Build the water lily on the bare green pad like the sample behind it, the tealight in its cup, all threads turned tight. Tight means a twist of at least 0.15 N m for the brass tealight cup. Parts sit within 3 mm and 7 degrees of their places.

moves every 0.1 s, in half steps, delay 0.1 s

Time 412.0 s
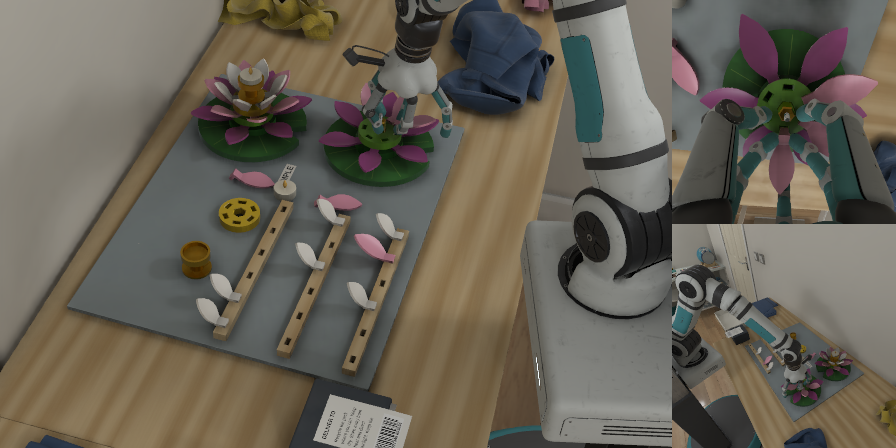C546 R537795598491600503588506547073t500463647i535488647m507512647r451567647l487495646e579666528

R504504498
R502504500
hold
hold
hold
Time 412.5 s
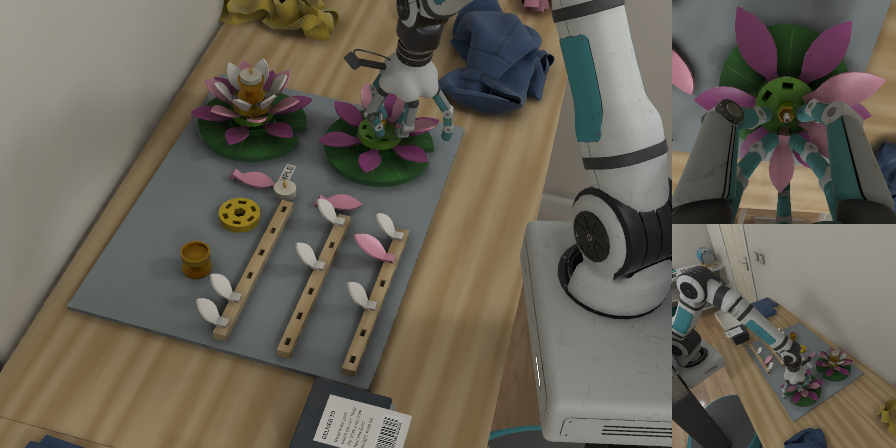C546 R538797598491600503588506547073t500463647i535488647m507512647r451567647l487495646e579667529

R500498498
R498500498502502500500
R496500498
R496500500
hold
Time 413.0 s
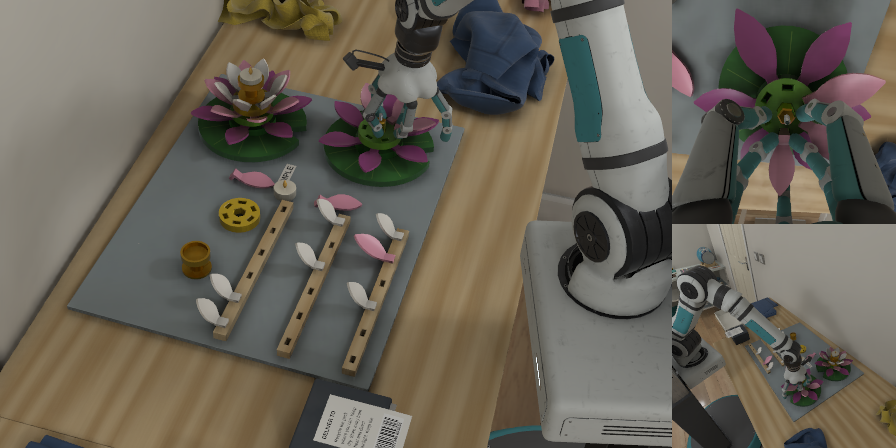C546 R537797598491600504588506546073t500463647i535488647m507512647r451567647l487495646e579667529

hold
hold
Rm504506500l493498500
R500498498m505507500l492497500
Rl492497500
